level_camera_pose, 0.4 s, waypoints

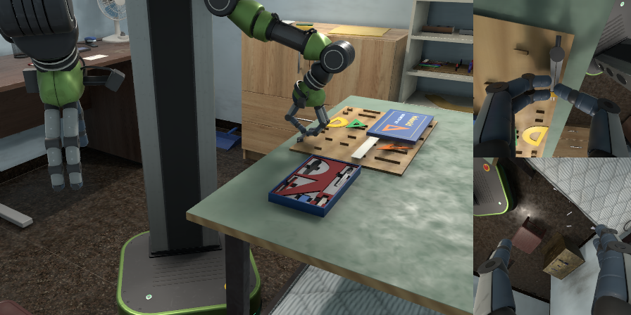R -242 269 598, 0 100 0, 18 0 -98, 126, tips 0 -75 146, 12 74 147, -12 74 147. L 193 458 1161, 1 100 0, -88 0 48, 3, tips 0 11 129, 12 -9 131, -12 -9 130. Base. Camera 1247, 0 41 91, 100 1 0
R440567399500600500518500402126t500500500i500500500m500500500 L548615540501600500412500548003t500500500i500500500m500500500 B500500500

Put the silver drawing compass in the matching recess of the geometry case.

L548611535504600496423505563000t500496498i500504498m500503499
